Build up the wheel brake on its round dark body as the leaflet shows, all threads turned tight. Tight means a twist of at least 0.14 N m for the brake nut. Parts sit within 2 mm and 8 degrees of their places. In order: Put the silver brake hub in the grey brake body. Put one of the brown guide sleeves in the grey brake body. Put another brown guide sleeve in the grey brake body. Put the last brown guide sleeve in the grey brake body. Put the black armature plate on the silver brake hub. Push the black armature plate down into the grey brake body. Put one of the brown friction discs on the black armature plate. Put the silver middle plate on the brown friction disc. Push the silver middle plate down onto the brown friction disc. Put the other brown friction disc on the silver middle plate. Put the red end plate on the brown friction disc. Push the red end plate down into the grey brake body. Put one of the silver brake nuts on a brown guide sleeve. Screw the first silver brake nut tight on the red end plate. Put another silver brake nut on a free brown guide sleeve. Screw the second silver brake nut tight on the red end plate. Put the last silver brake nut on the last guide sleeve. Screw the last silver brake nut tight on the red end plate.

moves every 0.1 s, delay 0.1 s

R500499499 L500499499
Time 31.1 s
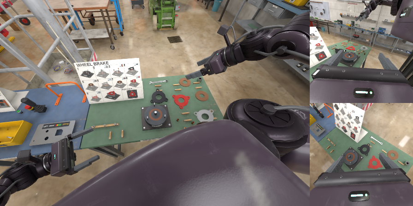C557 R539583347443573537559505581110e614532252 L439608273587507549549493413110e380556170 E469557

B501499495
B504496483
B509492467
L502500501 B513489453
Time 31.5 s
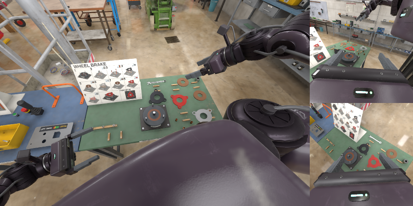C557 R539583347443573537559505581110e614532255 L439607274587507549549493413110e381556169 E469557

R503502503 B515486441
B516485434
B517484432
B517484434
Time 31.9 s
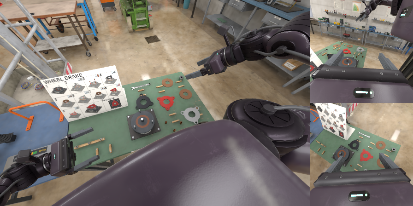C557 R539584347443573537559505581110e613532254 L439608273587507549549492413110e382556165 E469557

B515486440
B512489450
B509491463
B505495479
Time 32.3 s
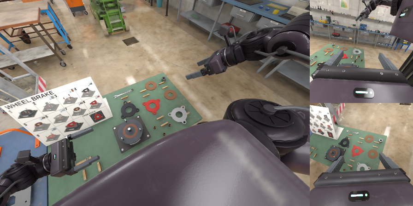C557 R539584347443573537559505581110e613532252 L439607273587507549549492413110e381556167 E469557

hold
hold
hold
hold
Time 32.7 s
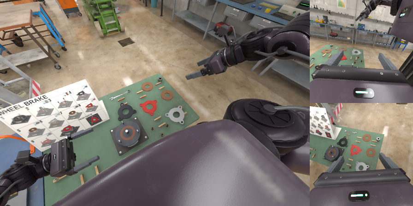C557 R539583347443573537559505581110e614532252 L439608273587507549549492413110e380556170 E469557

hold
hold
hold
hold
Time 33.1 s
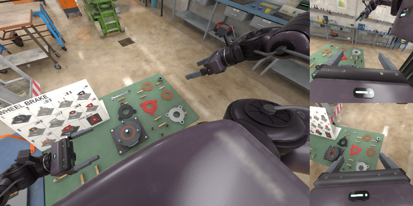C557 R539584347443573537559505581110e614532253 L439608273587507549549492413110e380556170 E469557

hold
hold
E507500
E530500
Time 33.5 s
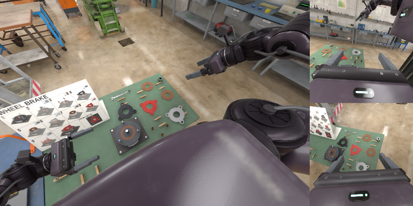C557 R539583347443573537559505581110e614532253 L439608273587507549549492413110e380556171 E469557

E562500
E589500
E601500
E591500
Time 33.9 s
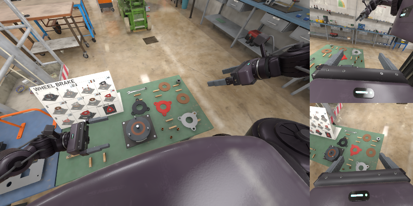C557 R568584331455573551578505562110e615532221 L452608287597507524525492403110e368556203 E484557

E562500
hold
hold
hold
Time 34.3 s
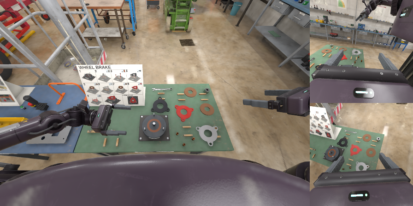C557 R592584309470573561592505539110e608532189 L469608297600507497498492400110e365556239 E500557

hold
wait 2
R502511511501501500496 L495506505499495503494
R504524524502503500490 L490514512498490506486
R506532532502504500500 L488519516498487508500
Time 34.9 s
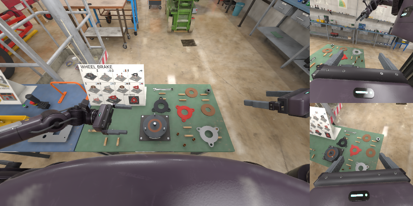C557 R593585311471573562592505538110e610532191 L468609298600509500501492400110e365555239 E500557

R506534534502504500490 L487520518498486509478
R506534535502504500500 L485521517497486509500
R506534534503504499495 L484520516497485509492
R506534534503504499500 L484520515497485509500
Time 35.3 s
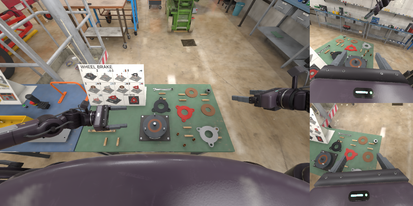C557 R595600325474571565594504533095e619535206 L462618305596522519522489403088e365550239 E500557

R506534534503504499495 L484520515497486509492
R506535534503504500500 L484520517498486509500
R506535535502504500495 L484521517498485509492
R506534535502504499500 L484521516497485509500
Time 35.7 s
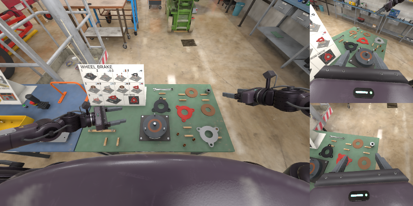C557 R598617343478568570596503527080e627544227 L454628314584537540547490412066e365548239 E500557

R506534535503505499494 L483520515497486509492
R506535534503505500500 L483520515497486509500
R506534534503504500495 L483520515497486509494
R506534534503504499500 L484518514498486508500
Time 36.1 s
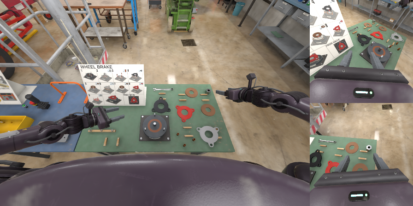C557 R600631357482566573598502522074e628551239 L448636320570548553563493423056e365551238 E500557

R506533535503504499495 L485516513498488508496
R506534535502504500500 L487513510498490507500
R506534534502504500497e485526538 L490509507499492505500
R505532529502504499500e483524535 L495505503
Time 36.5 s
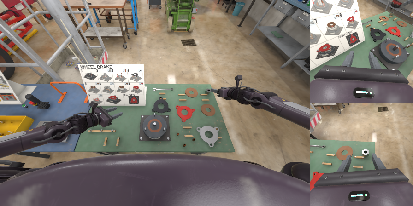C557 R603648374487564576599501516061e622566259 L441644327551558563578499437046e365557238 E500557

R503527525503503499500
R502522517
R501515510
R501507504
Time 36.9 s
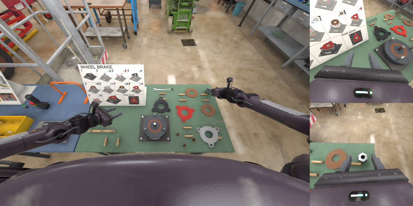C557 R604659384490562578599500513061e617572267 L440645327549559564579500439046e365558237 E500557

hold
hold
hold
hold
hold
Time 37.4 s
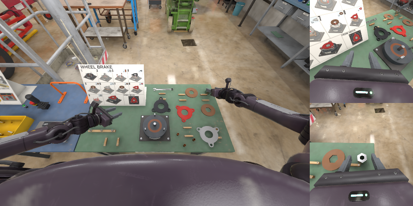C557 R604661385490562578599500513061e616574269 L440645327550559564579500439046e365558238 E500557

R499498499
hold
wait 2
R500507501
R500515505
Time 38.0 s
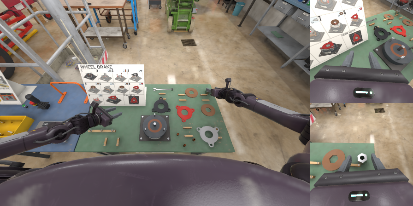C557 R604661385490562578599500513061e616574268 L440645327550559564579500439046e365558238 E500557

R499517506500499500500
R499515506
R500514505
R499511504
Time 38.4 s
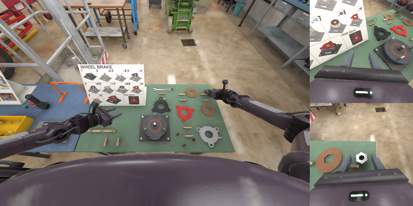C557 R604669388489562578599500514061e611579272 L440645327550559564579500439046e365558237 E500557

R499506502
hold
hold
R500499498500500500460
R500499499500500500460
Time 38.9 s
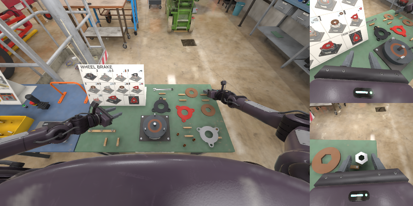C557 R604671389489562578599500514061e609581275 L440645327550559564579500439046e365558238 E500557

R500499499500500500460
hold
hold
R500498499500500500460
R500499499500500500464
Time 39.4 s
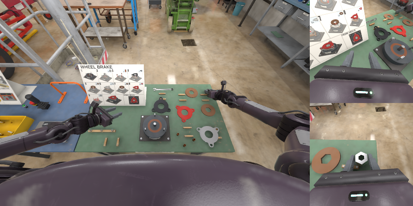C557 R604672389489562578599500514036e609581275 L440645327550559564579500439046e365558237 E500557

hold
hold
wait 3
R496487496
R491476493
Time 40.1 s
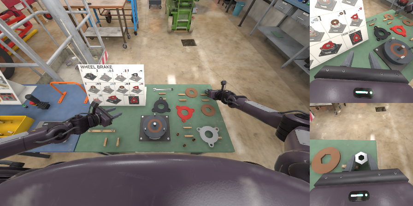C557 R604672389489562578599500514036e609581275 L440645327550559564579500439046e365558238 E500557

R479475485501498500500
R466481475501496500500
R458486470500495500500
R455489470500495501500
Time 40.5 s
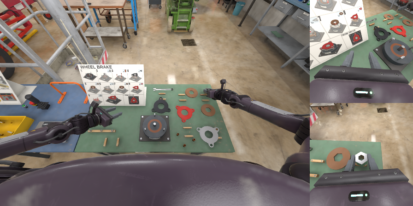C557 R595663383487562578599500516036e615575268 L440645327550559564579500439046e365557237 E500557

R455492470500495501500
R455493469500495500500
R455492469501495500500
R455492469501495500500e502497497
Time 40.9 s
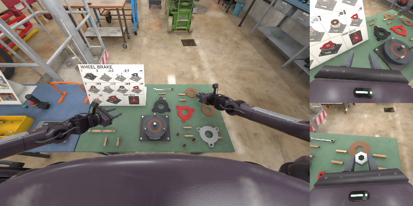C557 R576659370482562576597500523036e619572262 L440645327550559564579500439046e365558238 E500557

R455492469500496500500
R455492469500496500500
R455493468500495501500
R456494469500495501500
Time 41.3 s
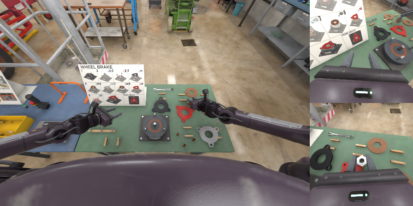C557 R556656356477562575595499530020e620571261 L440645327550559564579500439046e365558238 E500557

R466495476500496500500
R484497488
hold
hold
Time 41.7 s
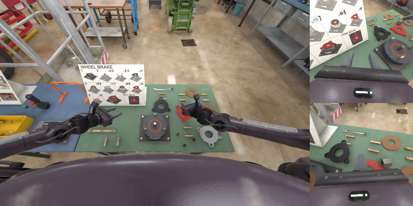C557 R542654347473562574594500535000e620573261 L440645327550559564579500439046e366558238 E500557

R510496503500501500510
R520493508500502500513
R530493513500503500500
R538494517500504500522
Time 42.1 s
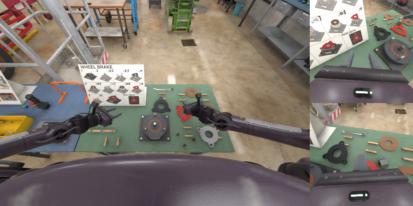C557 R546653349474562574594500533000e621571259 L440645327550559564579500439046e366558238 E500557

R542494519500504500500
R544494520500504500522
R544494520500504500500
R544495520500504500509
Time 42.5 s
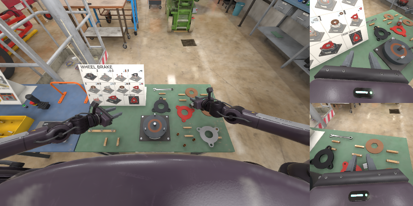C557 R564651357478562576596500528031e623567256 L440645327550559564579500439046e365558238 E500557

R544494520500504500500
R544494519500505500509
R543494519501505500500
R543495519500504500507
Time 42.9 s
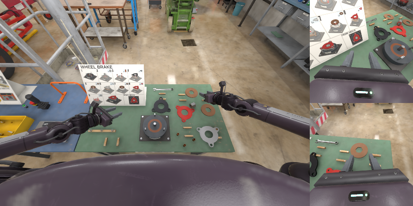C557 R583648367483562577598500521049e624565255 L440645327550559564579500439046e365558238 E500557

R539495518500504500500
R534495515500504500504
R528496511
R520496508500502500500
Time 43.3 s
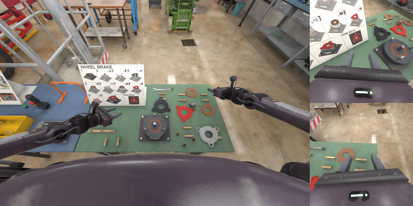C557 R600647375488562578599500515060e623565257 L440645327550559564579500439046e365558238 E500557

R510498504
hold
hold
hold
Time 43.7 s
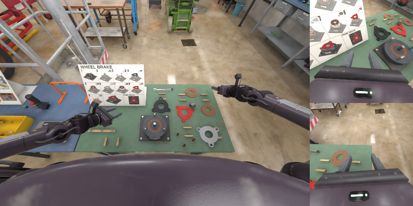C557 R606646377489562578599501514060e623565258 L440645327550559564579500439046e365558238 E500557

hold
R494501496498495495500
R488503493496490491500
R485504492495488490500
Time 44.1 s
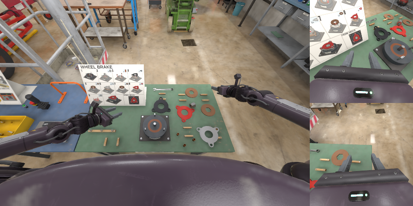C557 R605646377489563577599498517060e623565258 L440645327550559564579500439046e365558238 E500557

R484505491494487489500e498496509
R484505491493486488500
R485505491493487488500
R485505491494487489500
